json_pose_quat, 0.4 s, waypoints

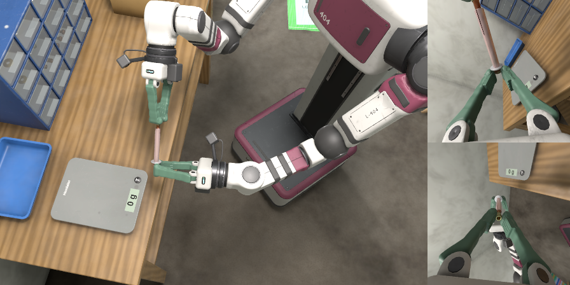R 561 -74 972, 48 59 -65, -64 -27 -72, 10. L 614 5 892, 76 -64 0, -42 -49 -77, 11. Camera 683 283 1722, -23 -29 -93, -83 56 3
{"right": {"position": [0.561, -0.074, 0.972], "rotation": [0.412, -0.793, 0.443, -0.075], "gripper": 0.010}, "left": {"position": [0.614, 0.005, 0.892], "rotation": [0.061, -0.500, 0.502, -0.703], "gripper": 0.011}}

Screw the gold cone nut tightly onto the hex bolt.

{"right": {"rotation": [0.400, -0.503, 0.756, 0.123], "gripper": 0.008}, "left": {"position": [0.614, 0.005, 0.893], "rotation": [0.061, -0.500, 0.501, -0.704], "gripper": 0.000}}
